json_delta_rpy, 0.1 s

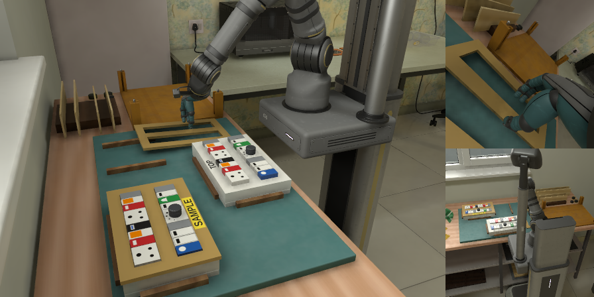R 418 -77 864, 7 0 -100, 1 -100 0, 36, tips 13 15 104, 20 64 105, 5 64 105. Base. Camera 681 949 1321, -30 -83 -46, -94 34 0

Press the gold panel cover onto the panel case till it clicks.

{"arm": {"position": {"x": 0.6, "y": 0.2, "z": -3.5}, "rotation": {"roll": -0.3, "pitch": 0.1, "yaw": -0.3}}}
